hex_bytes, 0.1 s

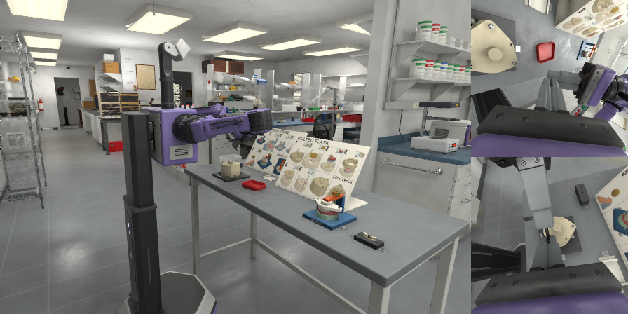R 0 264 1497, -38 71 59, 84 0 54, 5. L -20 235 1529, 38 70 -60, 38 -71 -59, 4. Base. Camera 471, 0 22 98, 100 -1 0

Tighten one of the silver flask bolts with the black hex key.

800800800800800800FFC800800800800800800FFA800800800
